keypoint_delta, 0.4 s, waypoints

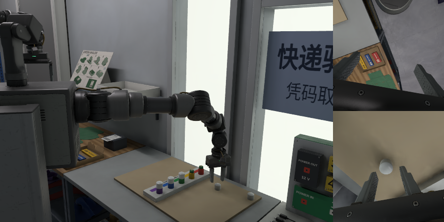R 249 670 1276, -1 100 0, -96 -1 -28, 45. L -598 196 1340, 0 100 0, -98 0 -19, 110. Base. Camera 737, 0 25 97, 100 0 0

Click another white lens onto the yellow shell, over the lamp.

R504538499502500501502500501 L500500500 B500500500
